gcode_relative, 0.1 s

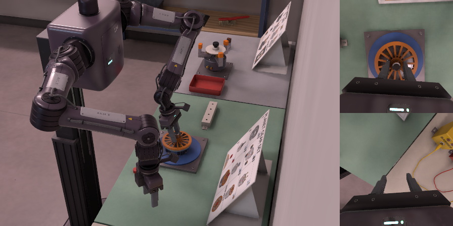R 423 -400 194, 0 0 -100, 71 -71 0, 56. L 364 59 86, 26 -3 -97, -11 -99 0, 35. Base. Camera 829 -1369 1289, -26 77 -58, 95 31 -2

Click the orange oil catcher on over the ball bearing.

T2 G91 G1 X0.0 Y0.0 Z0.0 A0.0 B0.0 C0.0 S24.2
